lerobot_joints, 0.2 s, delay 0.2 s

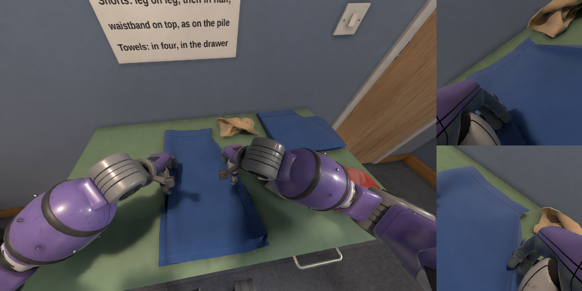R joints 60 40 -50 132 22 -89 58, 440 -89 814, -1 7 -100, 99 10 0, 80, tips 15 -1 124, 21 94 125, 4 94 125, -13 95 121. L joints 56 41 -45 133 22 -88 55, 440 106 814, -1 -7 -100, -99 11 0, 80, tips 15 1 124, 21 -94 125, 4 -94 125, -12 -95 121. Torso joints 369. Base. Head -9 49. Camera 182 -12 1245, 65 -10 -75, -15 -99 0
{"right_j1.pos": 60.1, "right_j2.pos": 39.7, "right_j3.pos": -49.8, "right_j4.pos": 132.1, "right_j5.pos": 21.6, "right_j6.pos": -89.5, "right_j7.pos": 58.0, "right_grip.pos": 83, "right_thumb_x.pos": 15.1, "right_thumb_y.pos": -0.6, "right_thumb_z.pos": 124.5, "right_index_x.pos": 20.8, "right_index_y.pos": 94.5, "right_index_z.pos": 125.0, "right_middle_x.pos": 4.0, "right_middle_y.pos": 94.3, "right_middle_z.pos": 125.3, "right_ring_x.pos": -12.6, "right_ring_y.pos": 94.9, "right_ring_z.pos": 121.3, "left_j1.pos": 56.1, "left_j2.pos": 41.3, "left_j3.pos": -44.8, "left_j4.pos": 133.1, "left_j5.pos": 22.5, "left_j6.pos": -88.1, "left_j7.pos": 54.6, "left_grip.pos": 83, "left_thumb_x.pos": 15.1, "left_thumb_y.pos": 1.0, "left_thumb_z.pos": 124.4, "left_index_x.pos": 20.6, "left_index_y.pos": -93.8, "left_index_z.pos": 125.1, "left_middle_x.pos": 4.0, "left_middle_y.pos": -94.1, "left_middle_z.pos": 125.3, "left_ring_x.pos": -12.3, "left_ring_y.pos": -94.5, "left_ring_z.pos": 121.4, "t1.pos": 368.5, "forward.pos": 0.0, "left.pos": 0.0, "turn_left.pos": 0.0, "pan.pos": -8.7, "tilt.pos": 48.7}

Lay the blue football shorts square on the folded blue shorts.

{"right_j1.pos": 58.7, "right_j2.pos": 39.7, "right_j3.pos": -50.5, "right_j4.pos": 130.9, "right_j5.pos": 20.1, "right_j6.pos": -87.5, "right_j7.pos": 57.9, "right_grip.pos": 83, "right_thumb_x.pos": 15.2, "right_thumb_y.pos": -0.3, "right_thumb_z.pos": 124.4, "right_index_x.pos": 20.7, "right_index_y.pos": 94.6, "right_index_z.pos": 125.0, "right_middle_x.pos": 4.0, "right_middle_y.pos": 94.7, "right_middle_z.pos": 125.2, "right_ring_x.pos": -12.6, "right_ring_y.pos": 95.0, "right_ring_z.pos": 121.3, "left_j1.pos": 54.8, "left_j2.pos": 41.4, "left_j3.pos": -45.4, "left_j4.pos": 131.9, "left_j5.pos": 21.0, "left_j6.pos": -86.1, "left_j7.pos": 54.4, "left_grip.pos": 83, "left_thumb_x.pos": 15.2, "left_thumb_y.pos": 0.9, "left_thumb_z.pos": 124.4, "left_index_x.pos": 20.6, "left_index_y.pos": -94.0, "left_index_z.pos": 125.1, "left_middle_x.pos": 4.1, "left_middle_y.pos": -94.3, "left_middle_z.pos": 125.3, "left_ring_x.pos": -12.3, "left_ring_y.pos": -94.7, "left_ring_z.pos": 121.4, "t1.pos": 368.5, "forward.pos": -0.1, "left.pos": -0.2, "turn_left.pos": 0.0, "pan.pos": -8.7, "tilt.pos": 48.7}
